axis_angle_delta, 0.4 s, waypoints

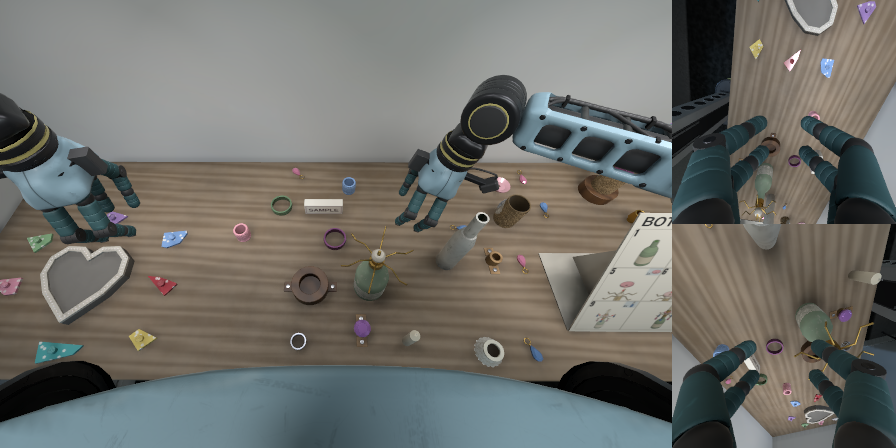R 417 -143 227, -4 26 -97, -97 22 10, 56, tips 18 -36 131, 19 36 131, -19 36 131, -19 -36 131. L 333 318 331, 1 -1 -100, 98 22 0, 34, tips 18 25 131, 19 -25 131, -19 -25 131, -19 25 131. Base. Head 0 60. Camera 120 0 685, 50 0 -87, 0 -100 0

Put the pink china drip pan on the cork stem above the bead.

right position: 8.3 -7.5 -4.8; rotation: -0.50 0.05 -0.86 30.1; gripper: 5.7; thumb: 0.0 0.0 0.0; index: 0.0 0.0 0.0; middle: 0.0 0.0 0.0; ring: 0.0 -0.1 0.0
left position: 0.0 0.0 0.0; thumb: 0.0 0.1 0.0; index: 0.0 0.1 0.0; middle: 0.0 0.0 0.0; ring: 0.0 0.0 0.0
base: 0.0 0.0 0.0
head: 0.0 -0.1
